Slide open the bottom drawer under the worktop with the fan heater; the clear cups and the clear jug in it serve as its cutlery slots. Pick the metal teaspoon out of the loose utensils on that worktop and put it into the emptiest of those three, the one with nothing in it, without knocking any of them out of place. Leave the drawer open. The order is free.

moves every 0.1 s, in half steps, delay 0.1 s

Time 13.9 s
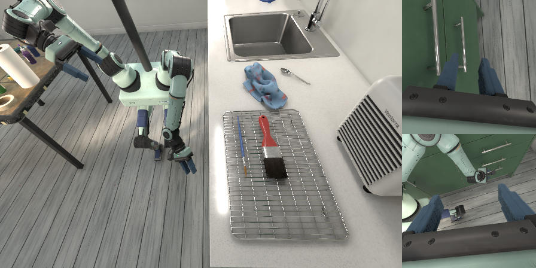C552 R396588400574566488484500401094e332562478 L471713356537574444421557524035e470603418

L529574497494484489500
L542602498492478484500e477606458
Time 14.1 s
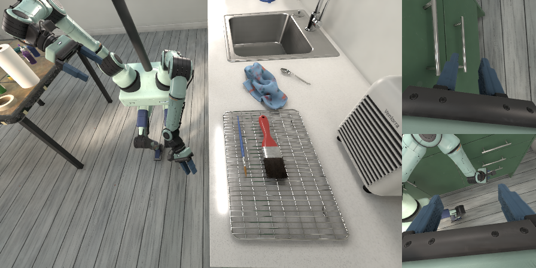C552 R396588400574566488484500401094e332562478 L472715356538574444421558522032e469605417

L552624496489474480500
L561632495489474480495
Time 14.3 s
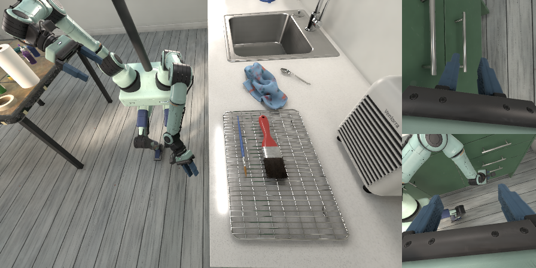C552 R396588400574566488484500401094e332562478 L476724356545570445423562516032e467617413

L569622490490476483500
L579606488491482485500
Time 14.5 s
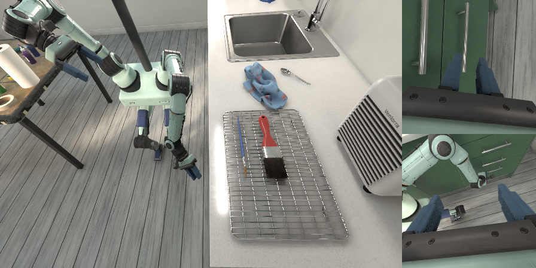C552 R396588400574566488484500401094e332562478 L480733355552566447425566509027e465628410

L577578482
L569558479
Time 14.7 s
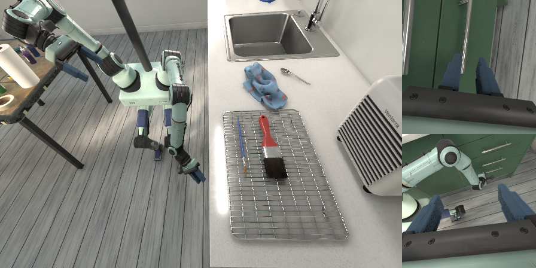C552 R396588400574566488484500401094e332562478 L486742354558563448428569503027e466637410

L558542475499498497500
L549538471
